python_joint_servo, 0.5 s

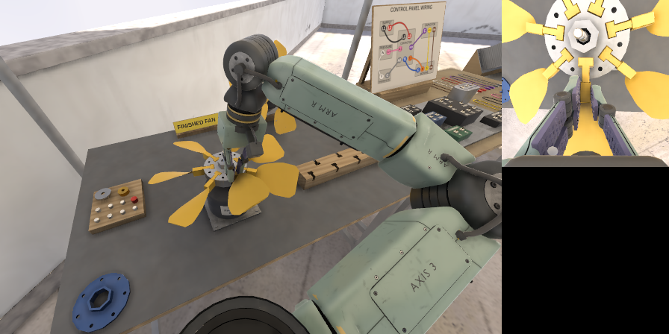R joints 68 102 -60 121 -61 98 -135, 590 7 219, 5 16 -99, 29 -95 -14, 13. Torso joints 605. Base. Camera 238 -6 559, 72 -5 -69, -7 -100 0
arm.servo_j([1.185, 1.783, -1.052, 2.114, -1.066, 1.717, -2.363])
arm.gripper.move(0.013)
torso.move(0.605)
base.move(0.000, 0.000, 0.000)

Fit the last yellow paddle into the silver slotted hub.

arm.servo_j([1.225, 1.769, -1.025, 2.210, -1.139, 1.671, -2.347])
arm.gripper.move(0.007)
